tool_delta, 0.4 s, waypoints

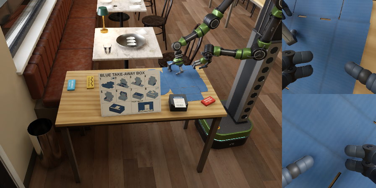R 316 1164 1662, -27 95 -13, -78 -14 62, 43, tips 0 -30 129, 12 30 130, -12 30 131. L 499 1089 1635, -45 85 25, 87 37 32, 44, tips 0 31 129, 12 -30 130, -12 -30 130. Base. Camera 1173, 2 65 76, 100 -3 0

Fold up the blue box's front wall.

R491495513497499499516t500484507i500500500m500500500 L483552545511494504501t500500500i500500500m500500500 B500500500
